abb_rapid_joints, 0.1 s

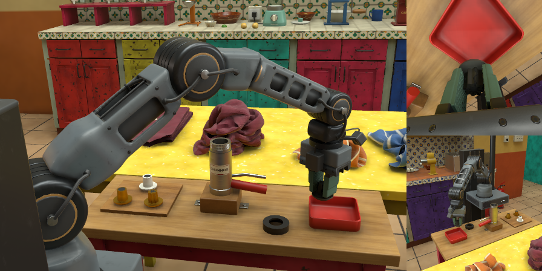R joints 50 50 67 0 63 -12, 434 -442 91, 1 0 -100, -61 -79 0, 25. Torso joints 460. Base. Camera -501 -379 564, 91 20 -35, 20 -98 -3
MoveAbsJ [49.8,49.6,67.4,0.2,62.7,-12.1], vmax, fine, tool0;
g_MoveTo 25.0;
Set_torso [459.9];
Set_base [0.0,0.0,0.0];

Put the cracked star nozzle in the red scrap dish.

MoveAbsJ [50.6,52.4,65.6,0.1,61.5,-12.9], vmax, fine, tool0;
g_MoveTo 13.0;
